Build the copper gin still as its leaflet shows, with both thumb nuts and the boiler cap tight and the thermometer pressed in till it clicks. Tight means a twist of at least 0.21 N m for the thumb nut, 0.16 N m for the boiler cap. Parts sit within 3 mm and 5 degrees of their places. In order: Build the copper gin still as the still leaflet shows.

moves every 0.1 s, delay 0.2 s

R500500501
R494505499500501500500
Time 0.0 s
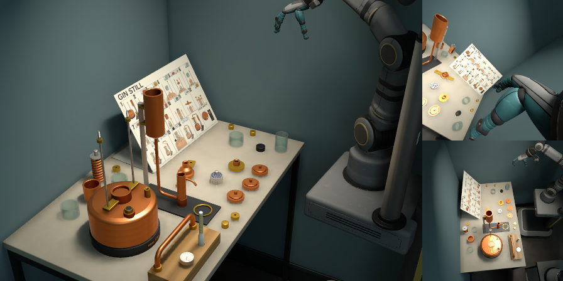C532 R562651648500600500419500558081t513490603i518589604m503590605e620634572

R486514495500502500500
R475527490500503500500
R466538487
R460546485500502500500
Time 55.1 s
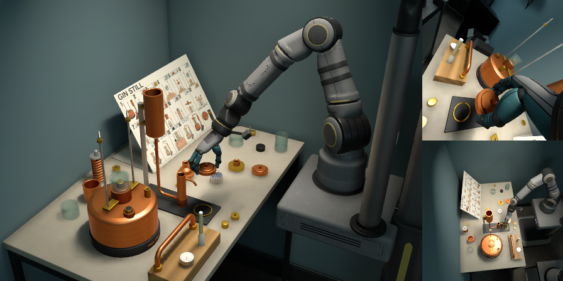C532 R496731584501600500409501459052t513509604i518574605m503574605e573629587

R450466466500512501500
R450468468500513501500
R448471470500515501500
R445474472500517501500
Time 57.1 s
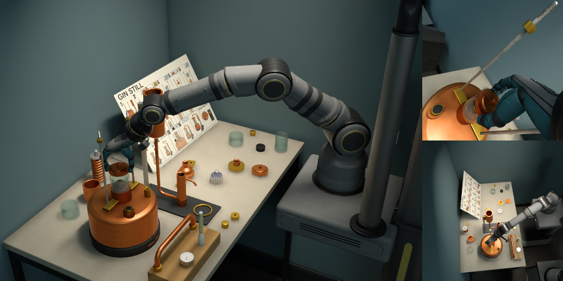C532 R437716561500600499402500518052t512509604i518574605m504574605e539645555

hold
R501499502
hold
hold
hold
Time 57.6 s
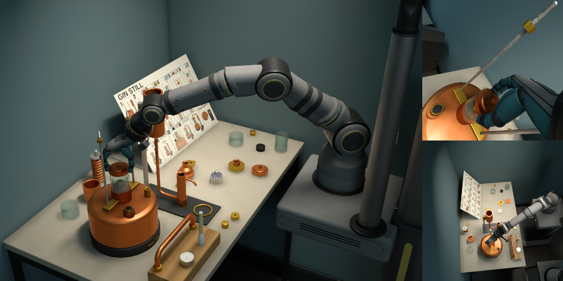C532 R437716561500600499402500518052t513509604i518574605m504574605e539645556

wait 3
R500500501
R499502501
R499505501t499512499
R500508501
R501509501
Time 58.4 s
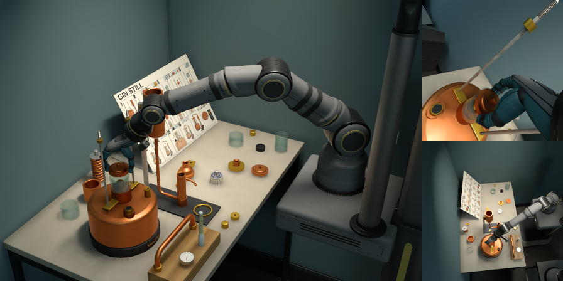C532 R437716562500600499402500518052t513509604i518574605m504574605e538646556

R501508501
R501506501
R500504501
hold
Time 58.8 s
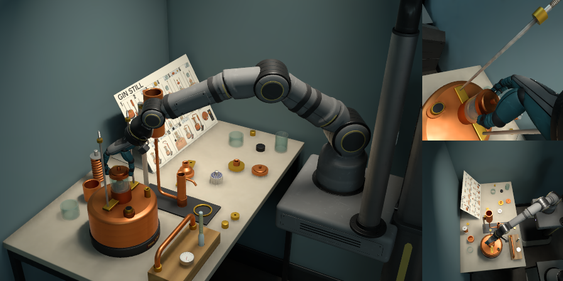C532 R437719562500600499402500518052t512509604i518574605m504574605e538647556

hold
hold
R501500501t501509500i500494500m500497500
Rt500503500i500498500m500499500
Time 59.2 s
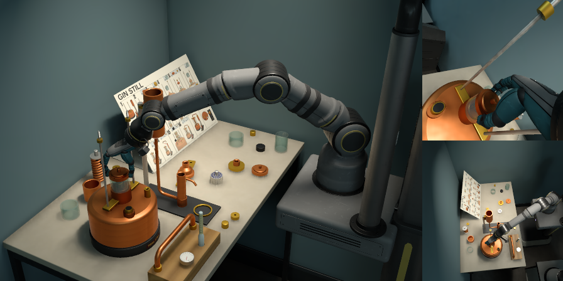C532 R437720562500600499402501518052t512509604i518574605m504574605e537647556

Rt500499500i500501500m500501500
R501497501t500499500i500502500m500501500
R501485501t500498500i500502500m500502500
R501470501500501500500t500498500i500502500m500503500
R501452501500503500500t500493500i500505500m500506500
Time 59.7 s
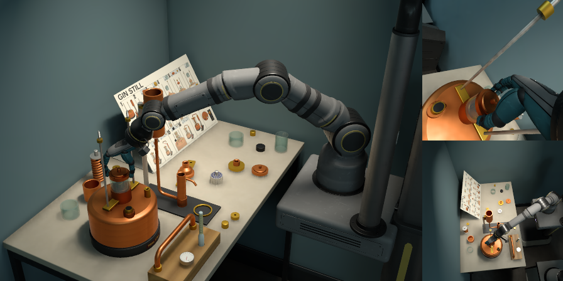C532 R437720562500600499402500518055t512508604i518575605m503575605e537647556

R503441500500504500500t500490500i500507500m500507500
R512436500i500504500m500504500
R523436500500500500500m500501500
R535440500500497500500t501499500
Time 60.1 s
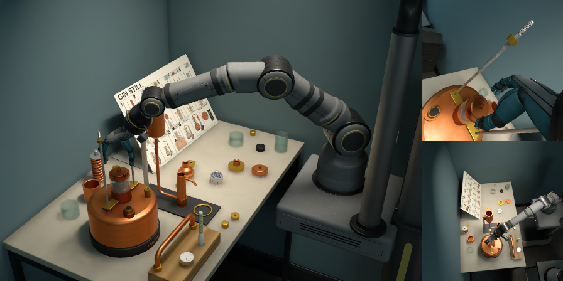C532 R437708562500600500402500520066t512501605i518580605m503581605e540643555

R544444502500496500500
R550448506
R553452512
R551458523500504499500
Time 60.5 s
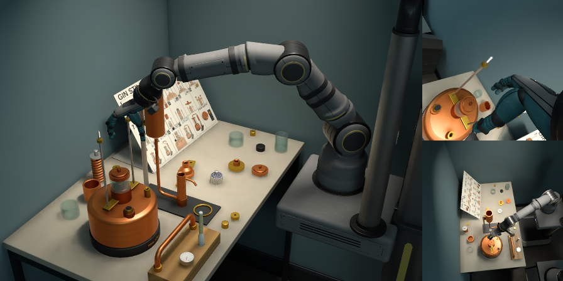C532 R447687561499600500402500519072t512497605i518582605m503582605e551633556

R546463535500510499500
R540471547500516499500
R535479555500519499500
R533490561500519499500
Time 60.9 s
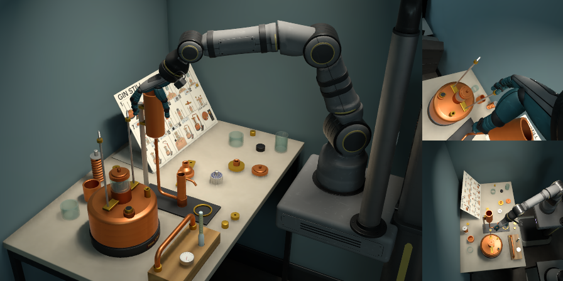C532 R463673567499600500402499522072t513497605i518582605m503582605e568624558

R532499564500517499500
R532507565500514499500
R533512566500511499500
R533515565500509500500
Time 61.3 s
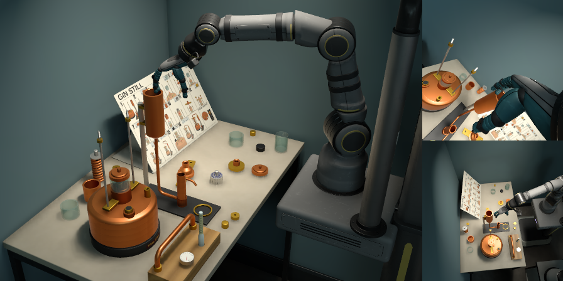C532 R475668585499600500409500541072t513497605i518582605m503582605e577621561

R534518564500507500500
R534520563500506500500
R534522563500505500500
R534523562500504500500
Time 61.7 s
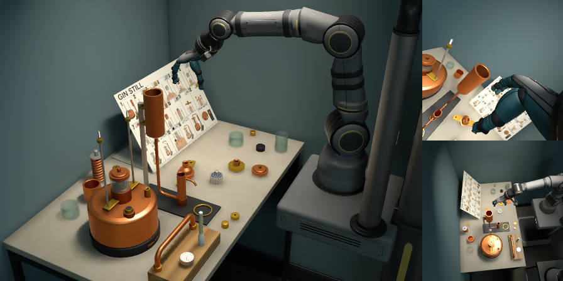C532 R485672604500600499414500551072t513497605i518582605m503582605e581621564

R534524562501504499500
R533524561501504500500
R534525561
R534525561500503500500
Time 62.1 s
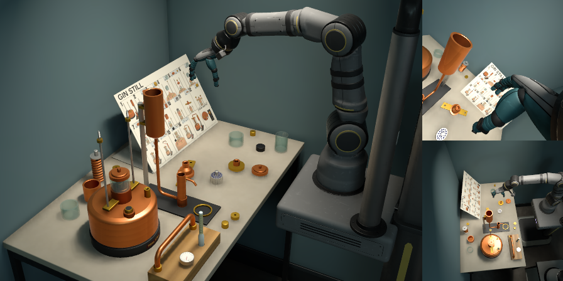C532 R496679624500600499417500555072t513497605i518582605m503582605e581621566

R534526561
R533528560500503500500
R533530559e476515529
R533532558501503500500
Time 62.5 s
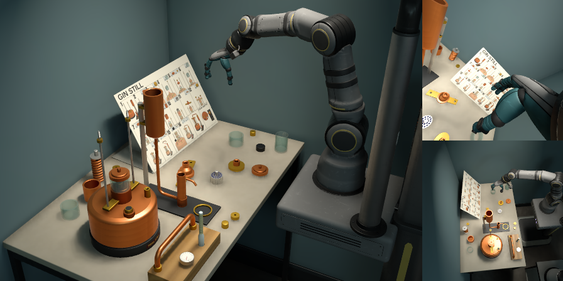C532 R509688647500600499419500558072t513497605i518582605m503582605e575623571

R532534557
R531538555501502500500
R530541554501503500500
R529545551
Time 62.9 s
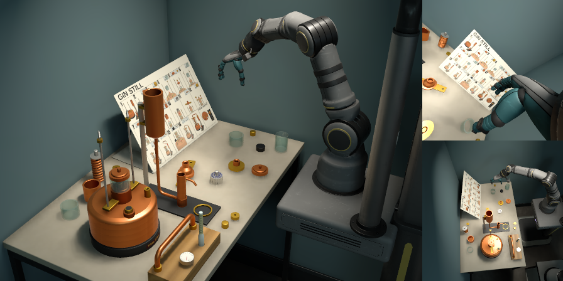C532 R520698666500600499421501561072t513497605i518582605m503582605e567628582

R527548549500503500500
R525552545500503500500
R524555542501504500500
R521559537
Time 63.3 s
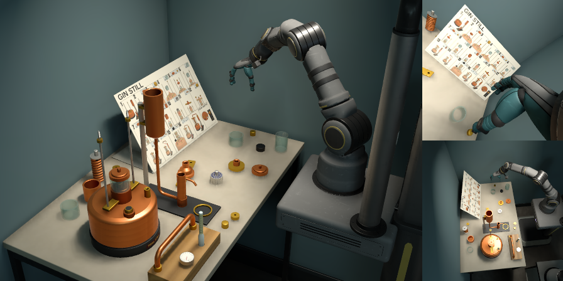C532 R530713683500600499422501563072t513497605i518582605m503582605e565638597

R519562533501503501500
R515565528500503501500
R512568523500504500500
R508568517501504500500e503550523
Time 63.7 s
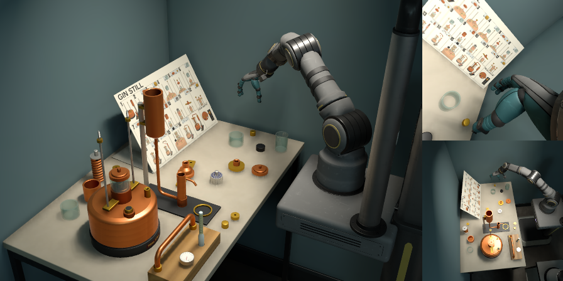C532 R538732696500600499424501565072t513497605i518582605m503582605e566652611

R506566512
R503554507501503500500
R501540503
R499524501
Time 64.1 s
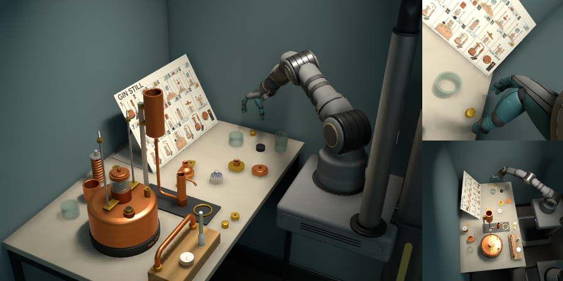C532 R541751702500600499427501568072t513497605i518582605m503582605e568668619

R499514500
hold
hold
hold
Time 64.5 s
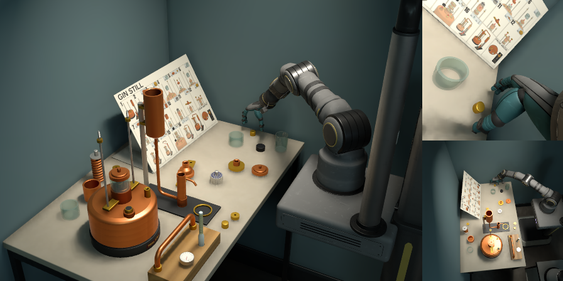C532 R542765703500600499428501570072t513497605i518582605m503582605e569677621

hold
hold
hold
R499500499
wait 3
R499502499t500502500i500497500m500497500
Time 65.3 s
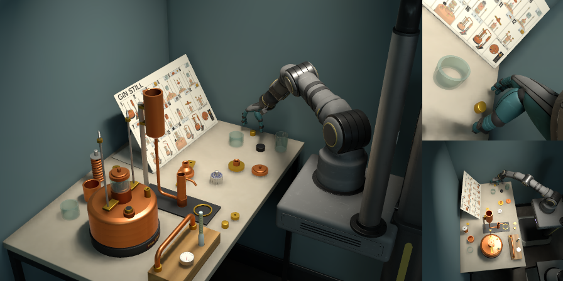C532 R542766703500600499428500570072t513497605i518582605m503582605e569677621

R499505498t500505500i500495500m500495500
R499508498m500495500
R500508499t500504500i500495500m500495500
R500508500t500504500i500495500m500495500
R500508500t500504500i500495500m500495500
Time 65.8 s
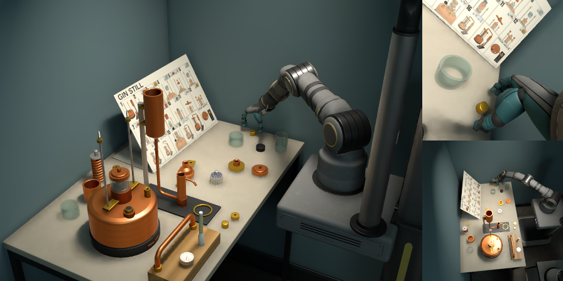C532 R541767703500600499428501570066t513500605i518578605m503579605e569677621

R499507500t500504500i500495500m500495500
R499507500t500504500i500495500m500495500
R500506500t500504500i500495500m500495500
R500505500t500504500i500495500m500495500
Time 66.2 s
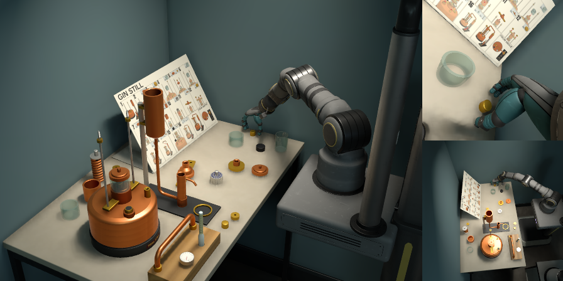C532 R542770703500600499428501570054t513505605i518572605m504572605e569680622

Rt500504500i500495500m500495500
Rt500504500i500495500m500495500
Rt500504500i500495500m500495500
Rt500504500i500495500m500495500
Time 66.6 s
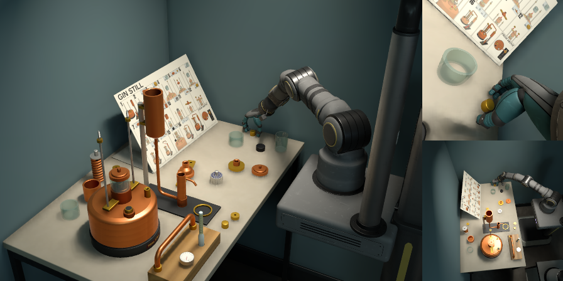C532 R541772703500600499428501570044t513509605i518566605m504566605e569681622

Rt500504500i500495500m500495500
Rt500505500i500495500m500495500
Rt500505500i500495500m500495500
Rt500505500i500495500m500495500
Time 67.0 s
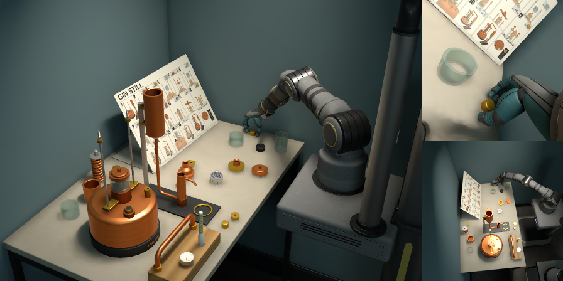C532 R541772703500600499428500570033t513514605i518560605m504560605e569681622

Rt500505500i500495500m500495500
Rt500505500i500494500m500495500
Rt500505500i500494500m500495500
Rt500506500i500497500m500495500
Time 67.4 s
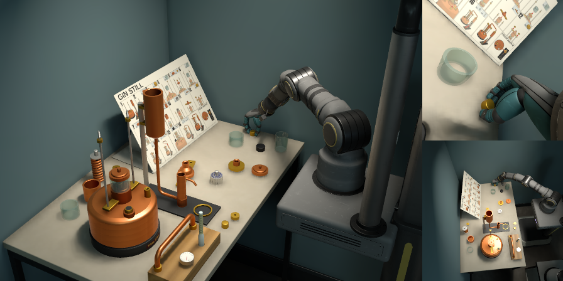C532 R541772703500600499428500570022t513519605i518554606m504554605e569681622

Rt500504499i500497499m500499499
Rt500509498i499495498m500499499
Rt500511497i499494497m500498498
hold
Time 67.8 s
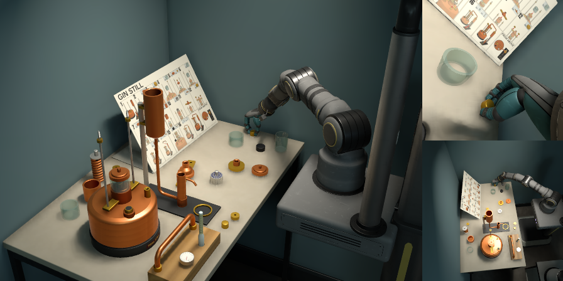C532 R541771703500600499428500570017t513521605i518551606m504551606e569681622

R500493500t501511497i500492498m500495498
R500481500t501509498i500494499m500495499
R498469496
R495462489
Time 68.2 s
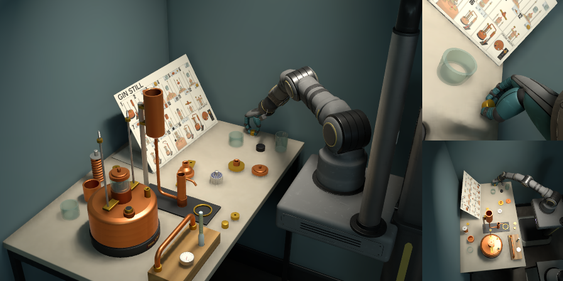C532 R541771703500600499428500570015t513523605i518550605m503551605e569681622

R489458479500499500500
R483454469500498500500
R479451461500497500500t501511498i499493498e488443471
R476450455499496500500t501512497m501495498
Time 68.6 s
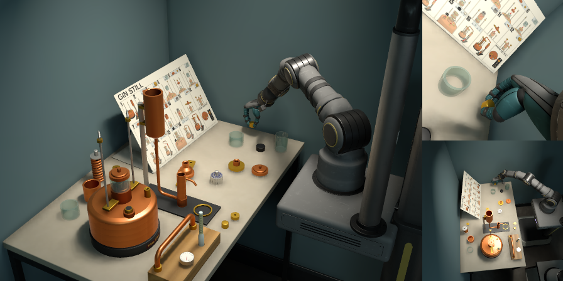C532 R539759699500600500428500569015t513523605i518549606m503551606e568670619

R475450452499496500500i499493497
R475450451
R475451451499497500500i500493497
R474451451499497500500
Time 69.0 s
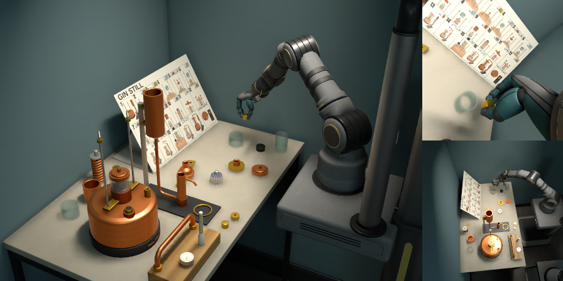C532 R531742685500600500425500567014t513523605i517549605m504551606e564651609

R474452451499496499500
R474452451499496499500
R474452451499496500500
R474453450499496500500
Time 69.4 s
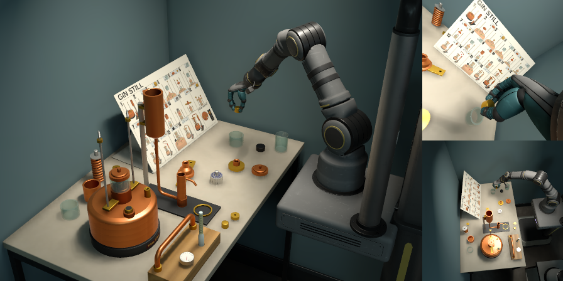C532 R523726669500600500423500564014t513523605i518549605m504551606e564636595

R473454450500496500500
R473455449
R472456449500497500500
R472458448499496500500
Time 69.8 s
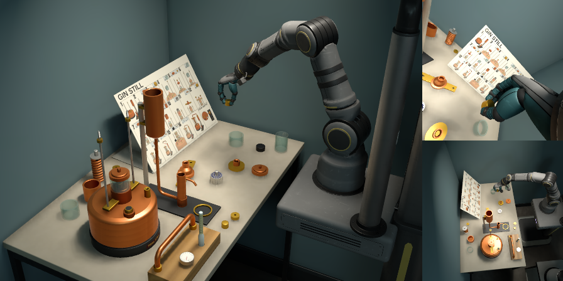C532 R514711652500600500420500560014t513523605i518549605m504551606e568627580

R471460447499496500500
R471461446499496500500
R470463445500496500500
R470465444500496500500
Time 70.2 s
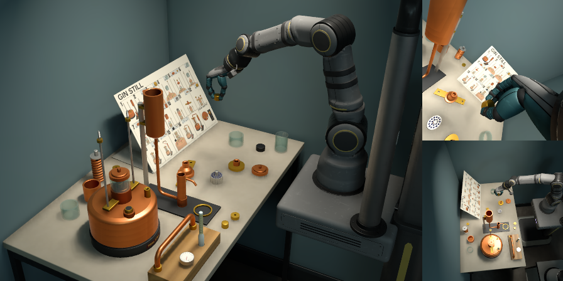C532 R504697635500600500418500557014t513523605i518549605m504551606e575622569

R469468443500496500500
R468471442499496500500
R467474441499495500500
R467478440499495500500
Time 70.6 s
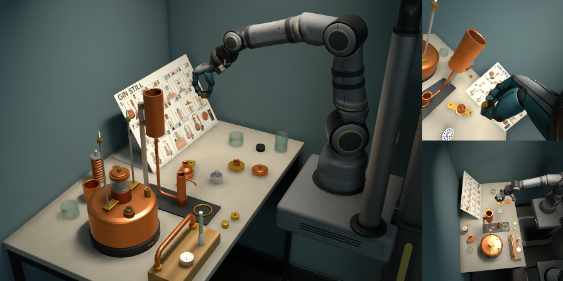C532 R494686616500600500415500553014t513523605i518549605m504551606e582621565

R466482439500495500500i499494498m500494497
R466486439500495500500
R464490438500495500500
R463493439500495500500
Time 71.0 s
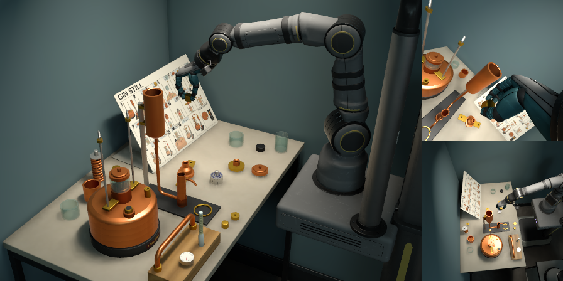C532 R483679596500600500412500548014t513523605i518549605m504551606e581621563

R461497439499495500500
R459500441499494500500
R456505446500494500500e461515481
R454510453500494500500
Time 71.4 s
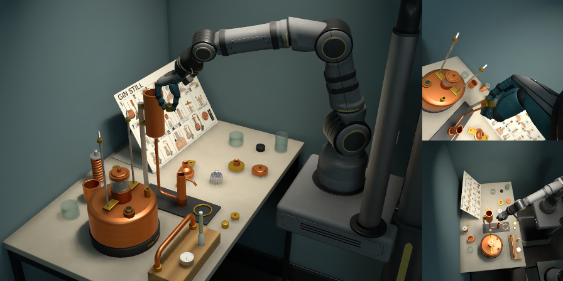C532 R470676576500600500410500543014t513523605i518549605m503550605e574622560

R453517464500494501500
R454524478500495501500
R455533491499495501500
R456543501499495501500
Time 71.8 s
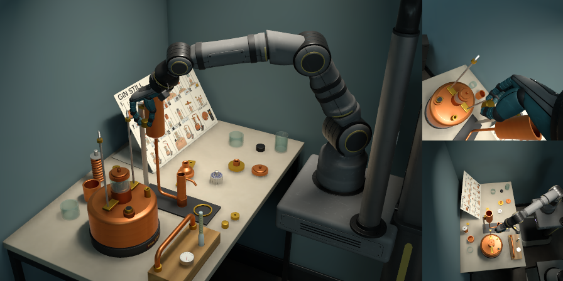C532 R454680561501600500407501537014t513523605i518549605m503550605e560628554

R460552506499494501500
R468559507500493501500
R478555507500493501500
R488544505500494501500
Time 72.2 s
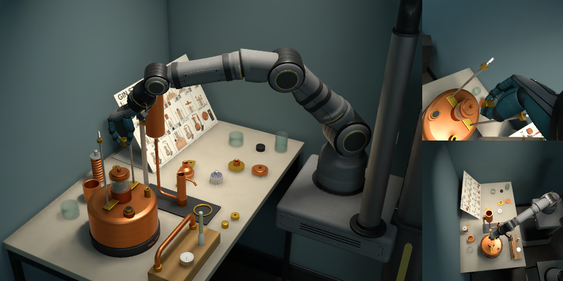C532 R440694560501600500405501531014t513523605i518549605m503550605e545638553

R495529504
R499517503
R500509502
hold
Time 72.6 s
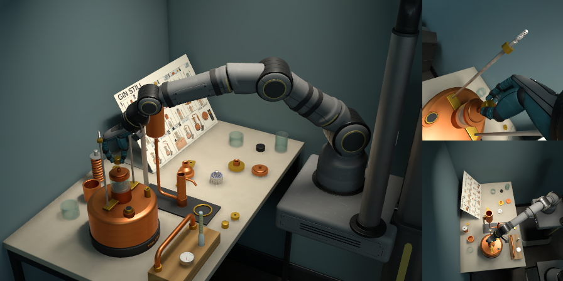C532 R436709561501600500403501525014t513523605i518549605m503550605e539645555

hold
hold
R501499501500499500500
hold
hold
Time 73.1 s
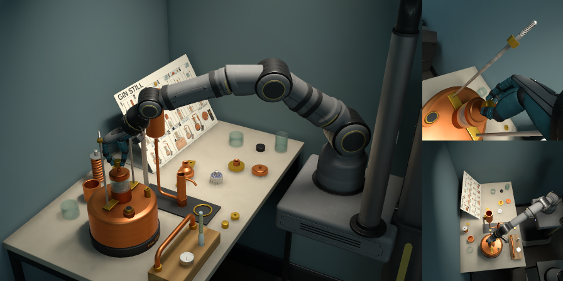C532 R436710561500600500403500525014t513523605i518549605m503550605e538646555

Rt499512496
hold
hold
hold
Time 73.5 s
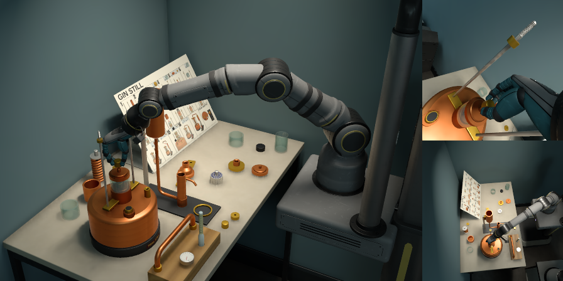C532 R436710561500600500403500524014t513523605i518549605m503551605e538646555

hold
R501499502
hold
hold
hold
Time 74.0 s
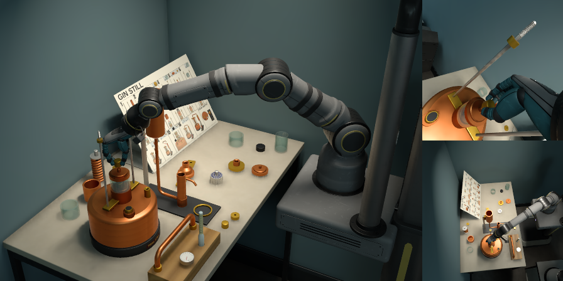C532 R436710561500600500403500524014t512523604i518549605m503551605e538646555

R501501501t501512497
R501503501
R500506501
R500509501
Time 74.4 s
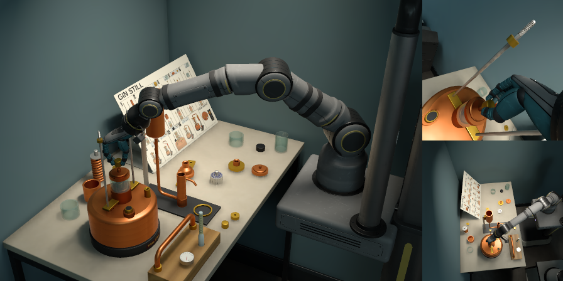C532 R436710562500600500403500524014t512523604i518549605m503551605e539646555

R500510501
R501510501
R501509501
R501507501
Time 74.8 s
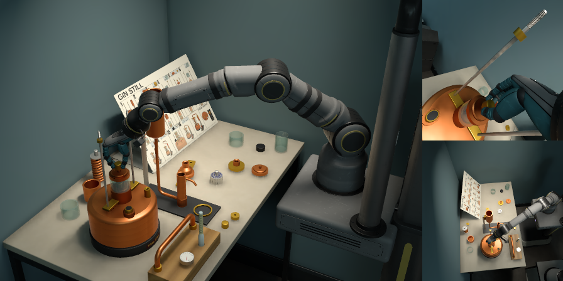C532 R436713562500600500403500524014t512523604i518549605m503551605e538646555

R500505501
hold
hold
hold
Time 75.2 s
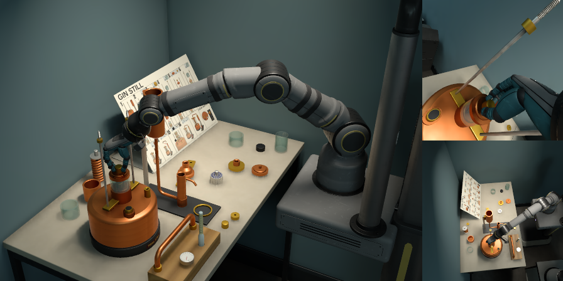C532 R436716562500600500403500524014t512523604i518549605m503551605e538647555

Rt501506499i500497499m500497499
R501501502t500501500i500501500m500500501
Rt500499500m500501500
R501498501t500499500i500502500m500502500
R500488501500502500500t500498500i500502500m500502499
R501476501500504500500t500497500i500503500m500503500
R506470500500507500500t500492500i500512500m500510500
R513472497500510500500t500488500i500516500m500514500
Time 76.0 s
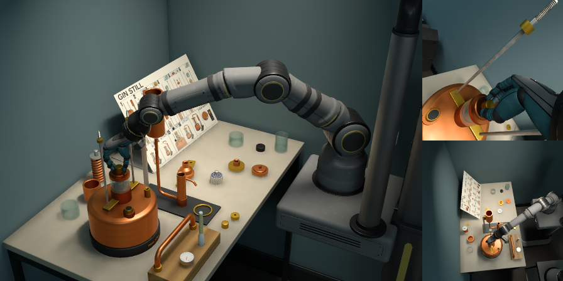C532 R436714562500600500403500525019t513520605i518552605m503553605e538647555

R528480493500513500500t500484500i500519500m500514500
R541486489500515500500t500482500i500518500m500517500
R551493489500516500500t500484500i500518500m500519500
R553497493500516500500t500485498i500514499m500519499
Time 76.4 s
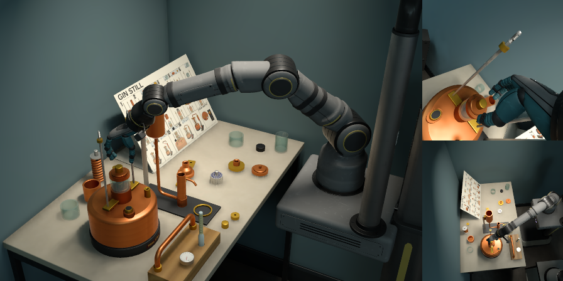C532 R440706561500600500406500534044t513510605i518567606m503566605e542642552

R553503504500515500500t500492498i500508499m500512499
R552508517500514500500t500496499i500505499
R550513532500513499500m500502500
R548516543500513499500
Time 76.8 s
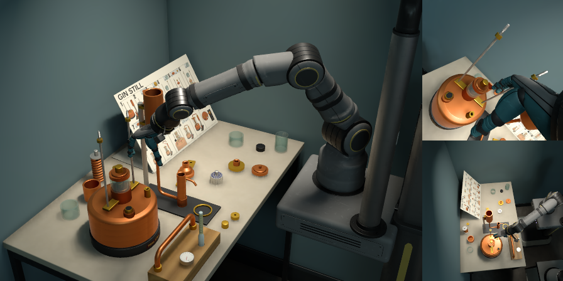C532 R458705558499600500415499552081t512491604i518586605m503587605e555632546

R544518551500512499500
R540519556500511499500
R536520559500509499500
R533520561500508499500
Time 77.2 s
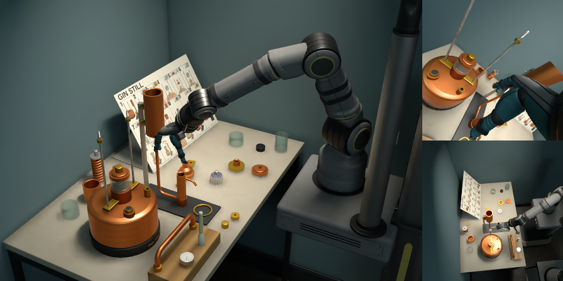C532 R472710569499600500422500563081t512490603i518588604m503589605e564627548

R531520562500508499500
R530520564500508500500
R529520564500508500500
R528519564500507500500
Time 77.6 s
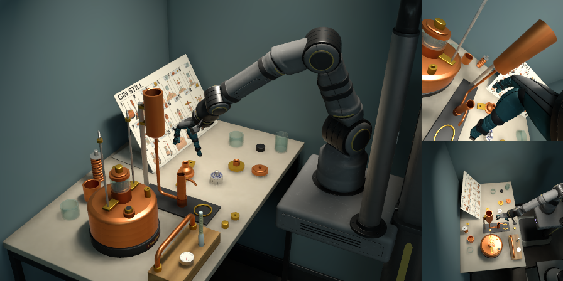C532 R485717591500600500429500571081t512490603i518588605m503589605e566625552

R528519564500508500500
R527519564500508500500
R527519564500508500500
R527518564500508500500
